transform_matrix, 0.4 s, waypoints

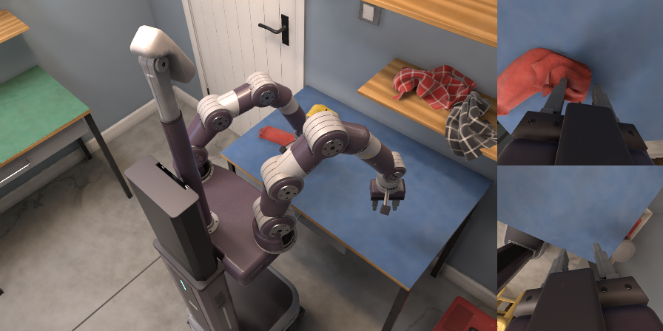R 378 -362 952, 14 1 -99, 63 -78 8, 50. L 480 46 784, 15 9 -98, -51 -84 -16, 50. Base. Camera -384 -659 2066, 41 51 -76, 70 -71 -9
right matrix: 0.768 0.626 0.138 0.378 0.631 -0.776 0.007 -0.362 0.111 0.082 -0.990 0.952; gripper: 0.050
left matrix: 0.844 -0.514 0.154 0.480 -0.530 -0.843 0.091 0.046 0.083 -0.159 -0.984 0.784; gripper: 0.050
base: 0.000 0.000 0.000

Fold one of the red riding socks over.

right matrix: 0.768 0.626 0.138 0.378 0.631 -0.776 0.006 -0.362 0.111 0.082 -0.990 0.952
left matrix: 0.844 -0.515 0.154 0.481 -0.531 -0.843 0.091 0.047 0.083 -0.158 -0.984 0.780
